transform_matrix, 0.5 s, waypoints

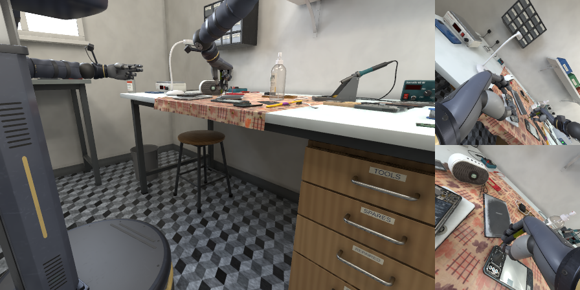R 586 -166 818, 16 -1 -99, 98 -13 16, 4, tips 15 37 123, 24 57 125, 6 55 124, -10 42 56, -22 42 51. L 471 229 904, 29 -96 0, -96 -29 0, 35, tips 15 -22 124, 24 -72 125, 6 -72 125, -10 -40 66, -22 -39 59. Base. Camera -283 -670 856, 82 49 -29, 52 -86 0
right matrix: 0.130 0.978 0.164 0.586 0.991 -0.130 -0.010 -0.166 0.011 0.164 -0.986 0.818; gripper: 0.004; thumb: 0.015 0.037 0.123; index: 0.024 0.057 0.125; middle: 0.006 0.055 0.124; ring: -0.010 0.042 0.056; little: -0.022 0.042 0.051
left matrix: -0.003 -0.956 0.292 0.471 0.000 -0.292 -0.956 0.229 1.000 -0.003 0.000 0.904; gripper: 0.035; thumb: 0.015 -0.022 0.124; index: 0.024 -0.072 0.125; middle: 0.006 -0.072 0.125; ring: -0.010 -0.040 0.066; little: -0.022 -0.039 0.059
base: 0.000 0.000 0.000

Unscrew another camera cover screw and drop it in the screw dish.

right matrix: -0.129 0.979 0.155 0.587 0.992 0.126 0.029 -0.168 0.009 0.157 -0.988 0.818; gripper: 0.000; thumb: 0.016 0.051 0.118; index: 0.022 0.049 0.122; middle: 0.006 0.049 0.122; ring: -0.010 0.041 0.057; little: -0.022 0.042 0.050
left matrix: -0.002 -0.956 0.292 0.471 -0.001 -0.292 -0.956 0.229 1.000 -0.002 0.000 0.904; thumb: 0.016 -0.022 0.124; index: 0.024 -0.071 0.125; little: -0.021 -0.039 0.059
